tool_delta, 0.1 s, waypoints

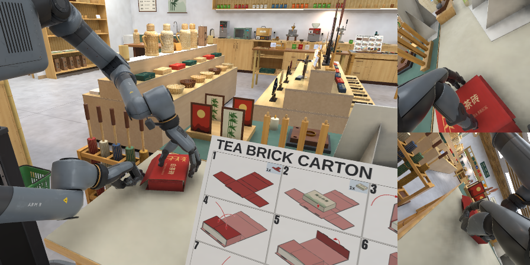R -183 465 625, 49 86 16, 28 -33 90, 0, tips 35 77 94, 29 109 121, 6 40 65, -13 38 60. L -64 425 690, -26 96 2, -96 -26 8, 83, tips 17 3 123, 28 -96 125, 6 -97 125, -17 -97 121. Base. Camera 473, 1 40 92, 100 -1 0

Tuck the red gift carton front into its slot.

R498502500500500500500t500501501i500501500m500500501r500500500 L501502499500500499499t500500500i500501500m500500500r500499500 B500500500
